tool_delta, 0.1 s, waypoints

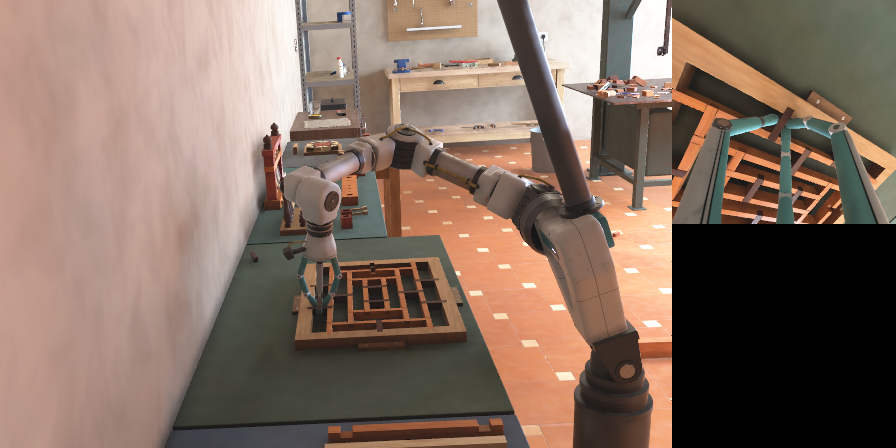R -81 684 1552, -7 98 17, -2 -17 98, 10, tips 0 -16 200, 5 7 198, -6 7 199. Base. Camera 710, -2 29 96, 100 6 0

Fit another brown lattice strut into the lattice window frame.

R500499498476494499490t500507498i498500500m502500499 B500500500
